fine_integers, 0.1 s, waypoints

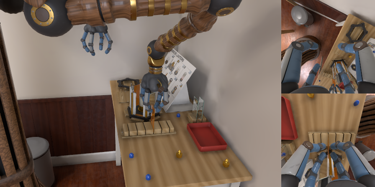R 537 -151 138, 0 0 -100, -31 95 0, 29, tips 0 -24 179, 24 0 179, 0 25 179, -25 0 179. L 511 345 301, 0 0 -100, 76 65 0, 95, tips 0 58 179, 58 1 178, 0 -57 178, -57 0 179. Camera -122 -893 694, 55 71 -44, 80 -60 3
53678,-15109,13800,-4886,31027,-54,2921,0,-2423,17897,2426,30,17859,13,2458,17871,-2477,-20,17909,51109,34539,30126,13184,28476,-36,9522,0,5773,17900,5780,52,17849,43,-5709,17847,-5721,-39,17875

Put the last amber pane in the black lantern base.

53668,-14978,13738,-4850,31072,-124,1904,0,-1923,17897,2026,30,17859,13,1958,17871,-1977,-20,17909,51130,34567,30084,13149,28424,-124,9513,0,5772,17905,5750,45,17843,48,-5688,17847,-5705,-44,17876
